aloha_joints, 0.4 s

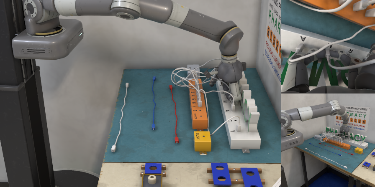R joints 25 79 54 64 140 -69 113, 778 33 847, 7 9 -99, -38 92 6, 6, tips 0 -17 157, 30 126 155, 0 12 160, -30 125 157. Torso joints 837. Base. Camera 751 -1593 1660, -18 88 -44, 98 19 -3
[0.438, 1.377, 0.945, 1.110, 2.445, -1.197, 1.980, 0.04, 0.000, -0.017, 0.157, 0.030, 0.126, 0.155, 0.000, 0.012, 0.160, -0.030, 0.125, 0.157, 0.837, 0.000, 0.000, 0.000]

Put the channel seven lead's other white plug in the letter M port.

[0.438, 1.376, 0.945, 1.113, 2.445, -1.195, 1.981, 0.18, 0.000, -0.025, 0.158, 0.030, 0.125, 0.157, 0.000, 0.026, 0.160, -0.030, 0.126, 0.156, 0.837, 0.000, 0.000, 0.000]
